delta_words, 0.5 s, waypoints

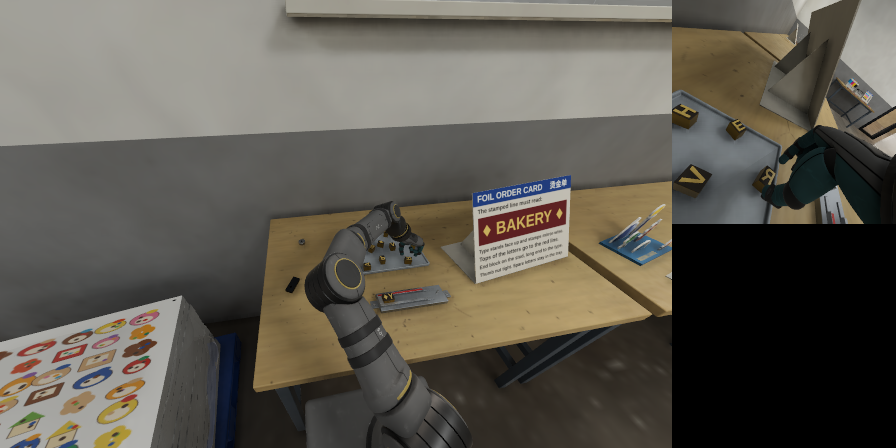R 254 569 540, 1 99 12, 99 0 -12, 20, tips 12 17 105, 13 62 106, 5 36 62. Base. Camera 625, 0 63 78, 100 0 0

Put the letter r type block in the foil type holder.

R right 4 down 26 away 1 tipaway 0 open 1t500500500i500500500m500500500 B500500500
